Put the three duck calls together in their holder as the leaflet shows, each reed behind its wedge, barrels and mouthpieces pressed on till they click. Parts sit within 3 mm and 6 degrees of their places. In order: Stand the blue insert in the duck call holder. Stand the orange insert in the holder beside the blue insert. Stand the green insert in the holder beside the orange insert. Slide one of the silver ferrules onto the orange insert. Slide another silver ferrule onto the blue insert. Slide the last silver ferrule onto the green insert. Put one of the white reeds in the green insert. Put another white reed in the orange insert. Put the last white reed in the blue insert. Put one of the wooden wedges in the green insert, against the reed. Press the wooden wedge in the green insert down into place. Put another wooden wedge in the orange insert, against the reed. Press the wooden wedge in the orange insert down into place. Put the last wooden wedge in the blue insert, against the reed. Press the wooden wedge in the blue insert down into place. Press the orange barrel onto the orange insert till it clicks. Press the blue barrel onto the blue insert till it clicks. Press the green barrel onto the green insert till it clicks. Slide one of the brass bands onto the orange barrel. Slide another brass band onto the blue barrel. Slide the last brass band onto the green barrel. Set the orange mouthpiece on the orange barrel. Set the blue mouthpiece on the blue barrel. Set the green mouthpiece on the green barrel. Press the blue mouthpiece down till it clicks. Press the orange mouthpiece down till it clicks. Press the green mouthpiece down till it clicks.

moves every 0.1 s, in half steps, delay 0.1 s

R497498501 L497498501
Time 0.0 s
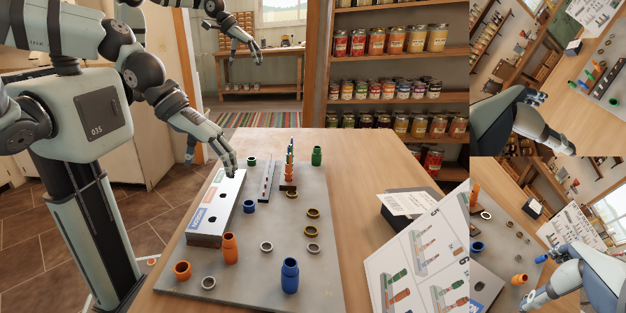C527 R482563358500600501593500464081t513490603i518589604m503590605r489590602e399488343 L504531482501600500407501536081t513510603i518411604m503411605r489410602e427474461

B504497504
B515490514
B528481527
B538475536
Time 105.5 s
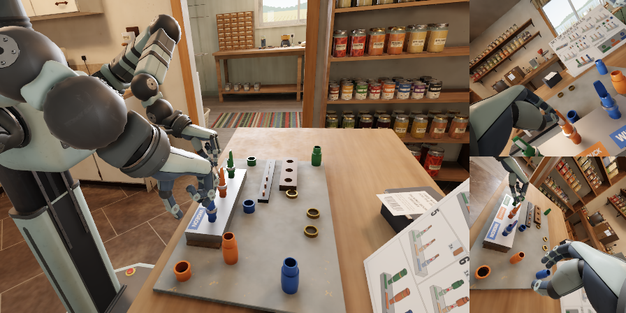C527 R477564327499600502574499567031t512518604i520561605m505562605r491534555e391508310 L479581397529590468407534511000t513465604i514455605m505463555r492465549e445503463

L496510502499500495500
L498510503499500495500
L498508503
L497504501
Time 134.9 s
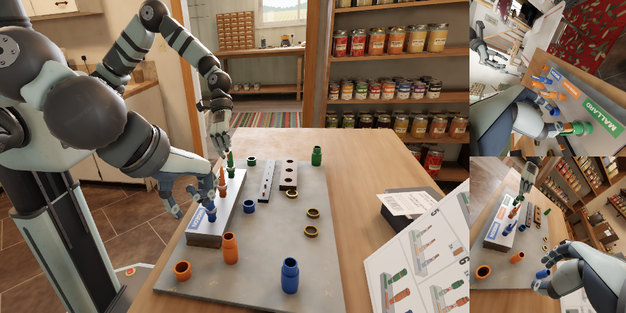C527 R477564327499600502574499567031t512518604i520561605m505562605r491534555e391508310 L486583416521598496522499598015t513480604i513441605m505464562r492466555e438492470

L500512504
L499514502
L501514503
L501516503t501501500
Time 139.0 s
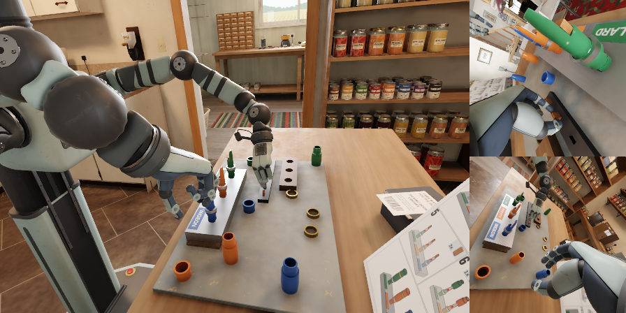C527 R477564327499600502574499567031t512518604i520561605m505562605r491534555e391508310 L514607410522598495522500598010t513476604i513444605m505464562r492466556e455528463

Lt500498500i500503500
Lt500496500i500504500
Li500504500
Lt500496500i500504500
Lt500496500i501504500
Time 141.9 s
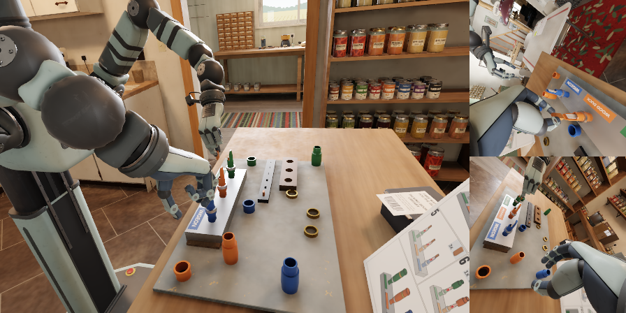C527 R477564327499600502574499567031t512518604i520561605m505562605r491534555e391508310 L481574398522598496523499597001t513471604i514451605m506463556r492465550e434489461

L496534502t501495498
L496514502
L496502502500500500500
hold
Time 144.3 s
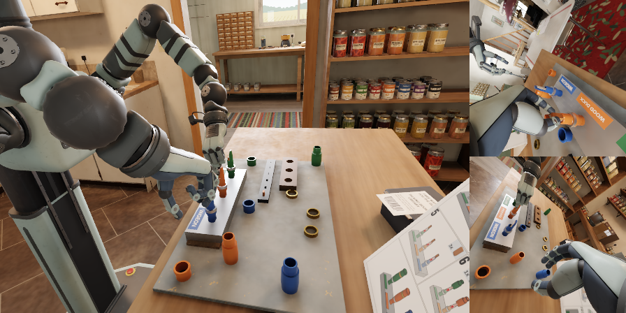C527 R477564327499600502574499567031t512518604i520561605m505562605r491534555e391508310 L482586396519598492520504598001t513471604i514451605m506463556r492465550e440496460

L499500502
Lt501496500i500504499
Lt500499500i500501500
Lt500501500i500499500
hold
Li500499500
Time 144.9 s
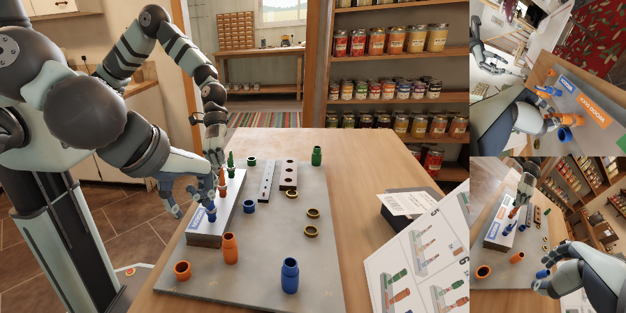C527 R477564327499600502574499567031t512518604i520561605m505562605r491534555e391508310 L482586396519598492520504598003t513472604i513450606m506463556r492465550e440496460

Lt500501500i500499500
Lt500503500i500497500
Lt500507500i500492500m500500502r500501502
Lt500507500i499493500r500501504
Lr500501504
Lm500500502r500500503
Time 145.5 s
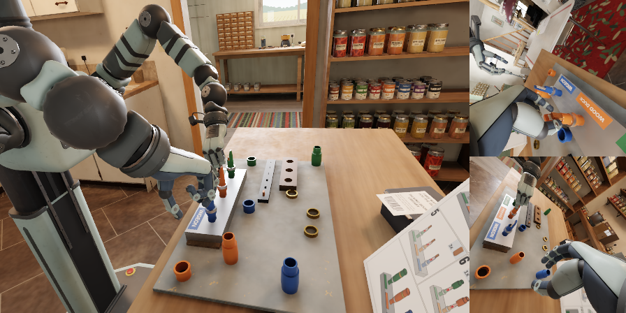C527 R477564327499600502574499567031t512518604i520561605m505562605r491534555e391508310 L482586396519598492520504598012t513477604i513443606m506463557r492466552e440496460

Lr500500502
L498496503m500500502
L498492503m500500502
L498486503
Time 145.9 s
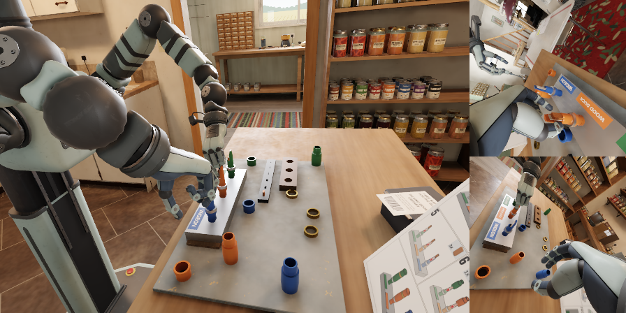C527 R477564327499600502574499567031t512518604i520561605m505562605r491534555e391508310 L482586396519598492520504598015t513480604i513441606m506463559r492466555e440496460

L496482502m500500502
L496482500
L494488494503502499500
L492494486505502499500
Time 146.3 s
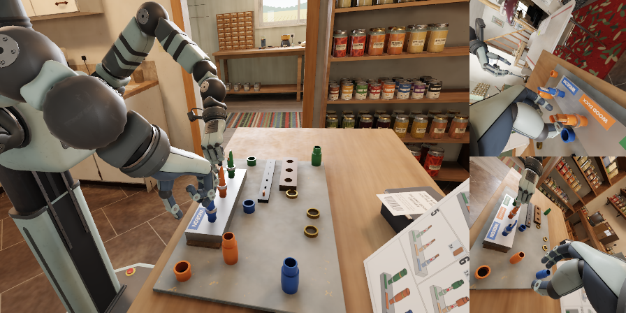C527 R477564327499600502574499567031t512518604i520561605m505562605r491534555e391508310 L482583396519598492520504598015t513480604i513441606m506464562r492466555e439494460

L491498480507502497500
L491500480505502496500
L494502487
L498502496
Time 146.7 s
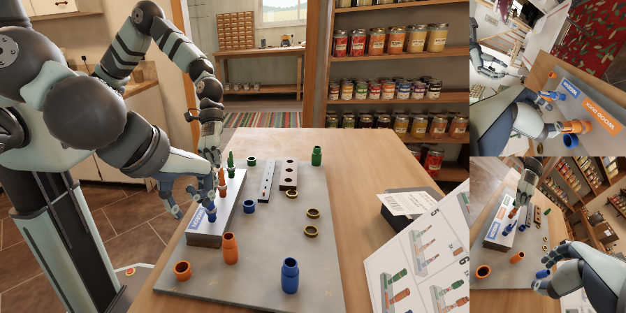C527 R477564327499600502574499567031t512518604i520561605m505562605r491534555e391508310 L480582392521598495522500598015t513480604i513441606m506464562r492466555e437494456

L501506503
L500510504
L500512504
L498512503
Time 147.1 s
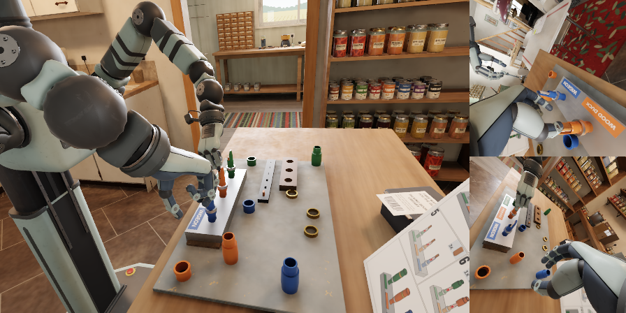C527 R477564327499600502574499567031t512518604i520561605m505562605r491534555e391508310 L481584392522598495522500598015t512480604i513441606m506464562r492466555e437494455

L501514503t500501501
L501516503
L500518504
L500518504t502500501
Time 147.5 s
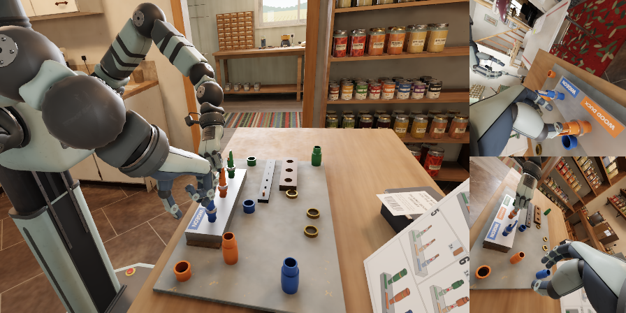C527 R477564327499600502574499567031t512518604i520561605m505562605r491534555e391508310 L481585392522597495522500598015t511480604i513441606m506464562r492466555e438495455

L500518504
L500518504
L500518504501500503500t503501500
L500518504
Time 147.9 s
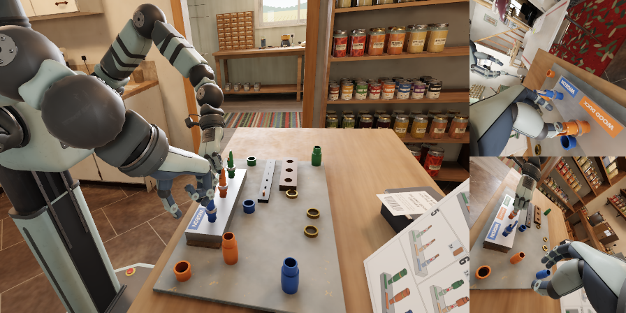C527 R477563327499600502574499567031t512518604i520561605m505562605r491534555e392508310 L481586392522597495522500598015t511480605i513441606m506464562r492466555e438496454

hold
Lt504501501
L500512504t503500501i500503500
L500490504t502498501i500502500
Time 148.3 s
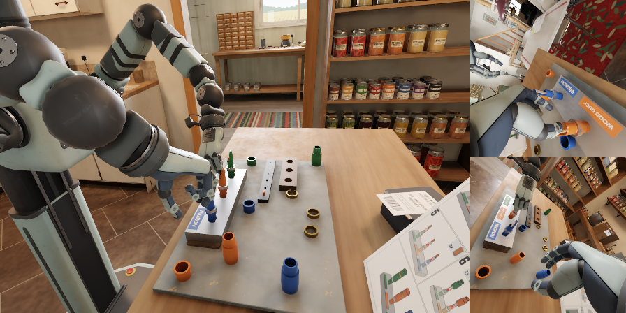C527 R477564327499600502574499567031t512518604i520561605m505562605r491534555e392508311 L481586392522598496522499598015t511480604i513441606m506464562r492466555e439496454

L505462508t502486497i502516496
L526434511t503469487i505531486m500500498r500500498
L550428518t504464482i507534481m500500497
L578450526t499509503i498488504m500500501r500500501
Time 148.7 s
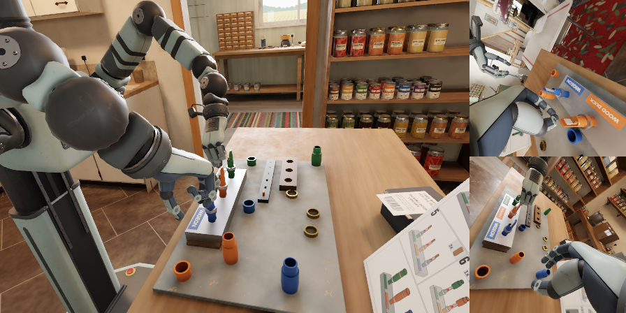C527 R478564327499600502574500567031t512518604i520561605m505562605r491534555e392508311 L485578393521598496522499598000t513465601i515459601m506463561r492466554e437494456

L598480531t500512503i497486504
L602512532t501512503i498486504
L591536527t500507501
L559566519
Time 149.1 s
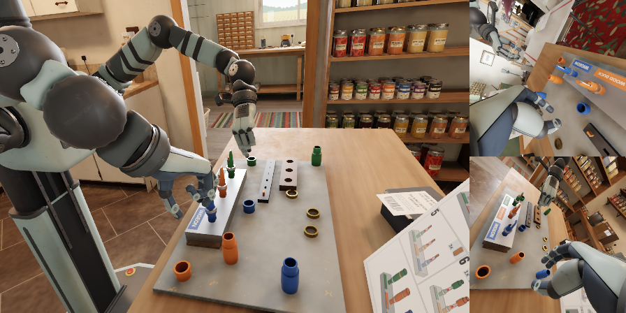C527 R478564327499600502574499567031t512518604i520561605m505562605r491534555e391508310 L504575399520598496522499598008t512475604i513446605m506463562r492466555e445503460

L529590510
L509594505
L502586504t501500500
L499566502
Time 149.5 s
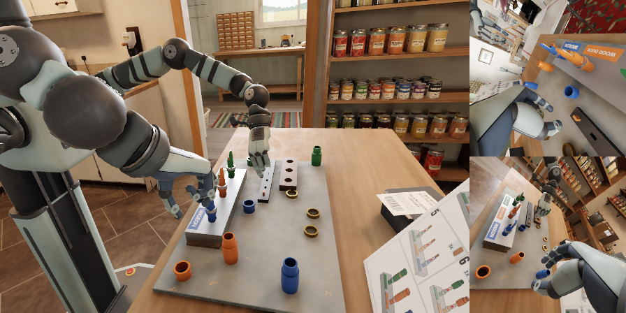C527 R477564327499600502574499567031t512518604i520561605m505562605r491534555e391508310 L511593400520598496522499598011t512477604i513444606m506463562r492466556e452519459

L499546502t500499501
L498524503
Lt500499500
L496498502
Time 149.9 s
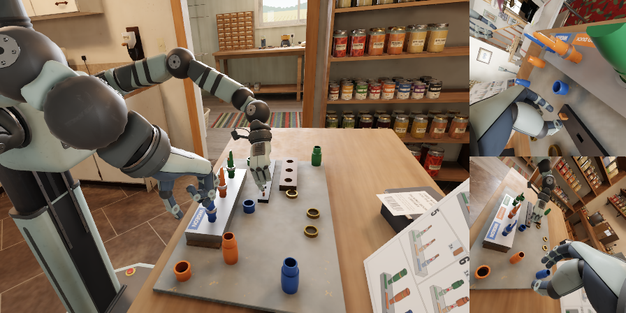C527 R477564327499600502574499567031t512518604i520561605m505562605r491534555e391508310 L511602400521598496522499598010t513476605i513444606m506463562r492466556e454525458

hold
hold
hold
L498510503498500499500
L496520502498502499500
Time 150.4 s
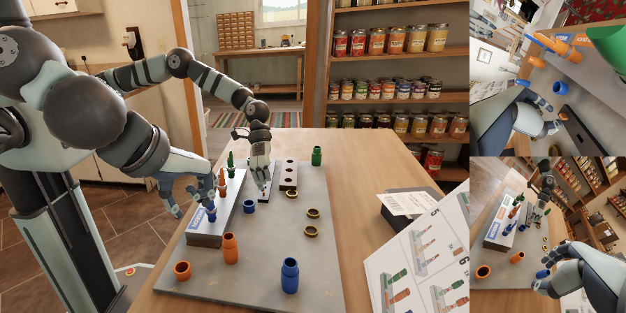C527 R477564327499600502574499567031t512518604i520561605m505562605r491534555e391508310 L511602400521598496522499598009t513476604i513444606m506463562r492466556e454525458

L496524502
L499518502
L498510503
L496504502
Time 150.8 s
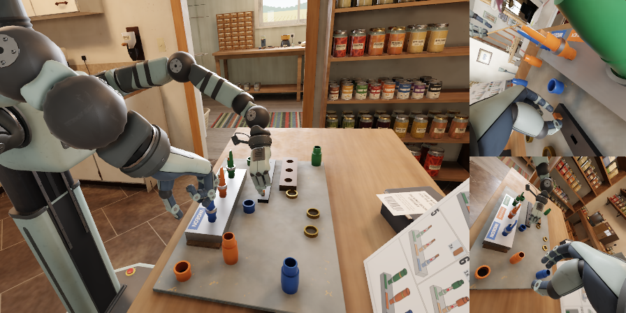C527 R477564327499600502574499567031t512518604i520561605m505562605r491534555e391508310 L511606400521598495523500597009t513476604i513444606m506463562r492466556e455529457

hold
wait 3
L496496502
hold
hold
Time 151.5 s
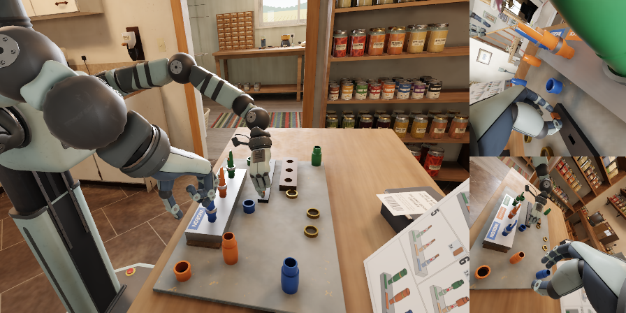C527 R477564327499600502574499567031t512518604i520561605m505562605r491534555e391508310 L511607400521598495523500597009t513476604i513444606m506463562r492466556e455529457

hold
Lt500499500i500501500
Lt500496500i500505500
hold
Lt500496500i501505500
Lt500496500i501505500
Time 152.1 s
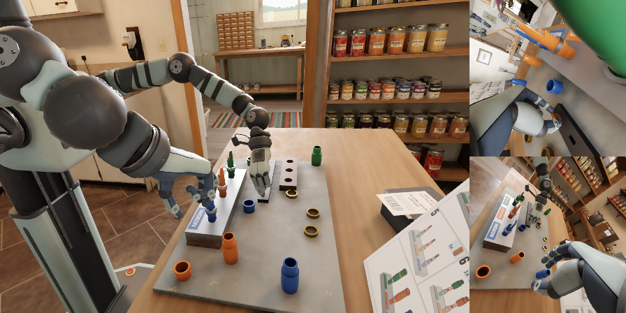C527 R477564327499600502574499567031t512518604i520561605m505562605r491534555e391508310 L511607400521598495523500597005t513473604i513448606m506463562r492466556e455529457

Li501505500
Lt500499500i500503499
Lt500495498i500506497m500500498r500500498
Lm500500497
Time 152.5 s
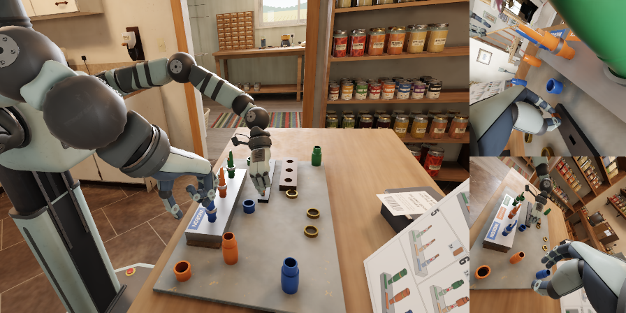C527 R477564327499600502574499567031t512518604i520561605m505562605r491534555e391508310 L511607400521598495523500597002t513472605i514451606m506463562r492466556e455529457

Lt501493498i501507498r500500497
Lm500500497
Lr500500498
Lm500500497r500500498
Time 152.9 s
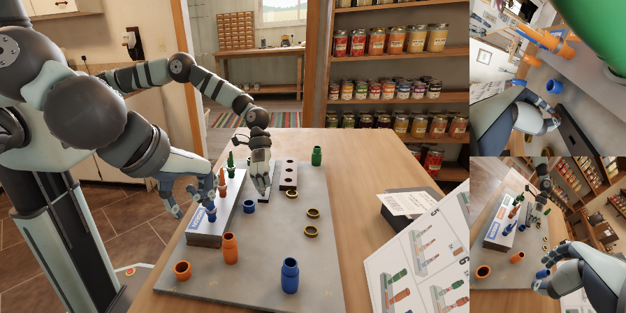C527 R477564327499600502574499567031t512518604i520561605m505562605r491534555e391508310 L511607400521598495523500597001t513471604i513452605m506463560r492466553e455529457

L496494502
L496478502
L496456502r500499499
L495426501
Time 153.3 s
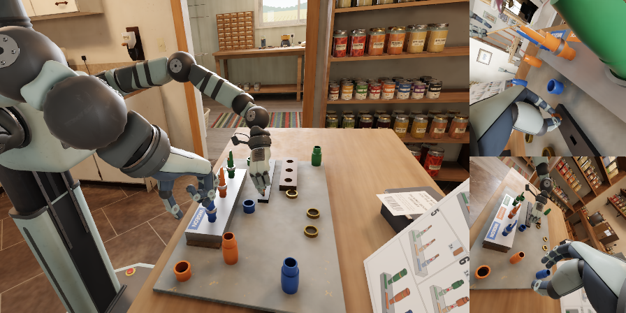C527 R477564327499600502574499567031t512518604i520561605m505562605r491534555e391508310 L511605400521598495523500597001t513471604i513452606m506463556r492466551e454527457

L492406498
L484392492
L473394486
L461402476
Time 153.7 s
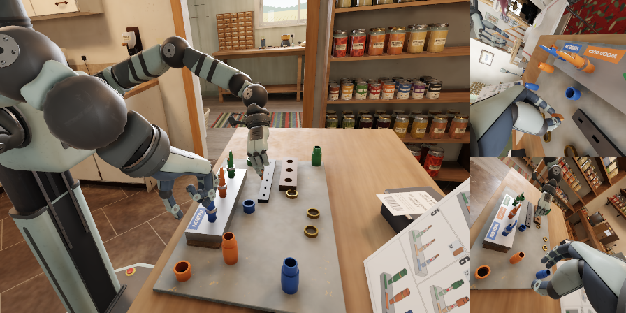C527 R477564327499600502574499567031t512518604i520561605m505562605r491534555e391508310 L510587399521598495523500597001t513471604i513452606m506463556r492465550e451515459

L451414465
L435436453e463444487
L421460445502500501500e460450481
L412480440
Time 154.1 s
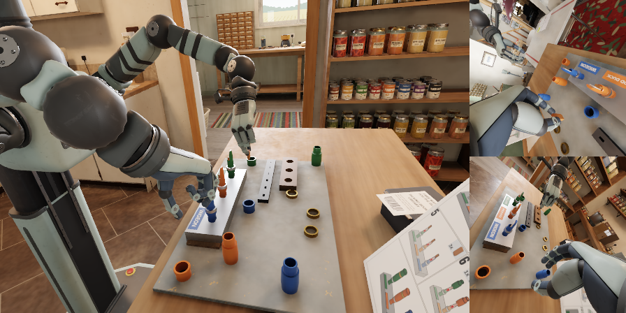C527 R477564327499600502574499567031t512518604i520561605m505562605r491534555e391508310 L502571393521598495523500597001t513471604i513452606m506463556r492465550e443501457

L412494437
L417512440
L424530447
L446550465
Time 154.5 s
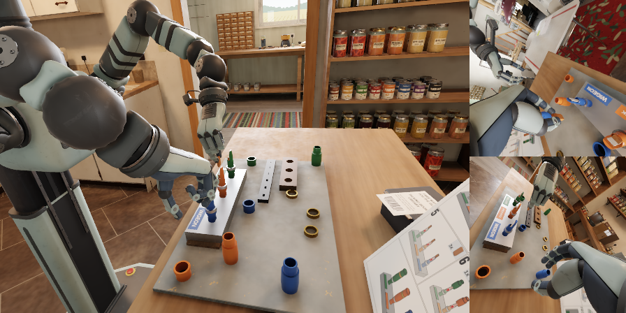C527 R477564327499600502574499567031t512518604i520561605m505562605r491534555e391508310 L482568379521598496523499597001t513471604i513452606m506463556r492465550e435493450

L469562481
L489558495
L495544501
L496524502
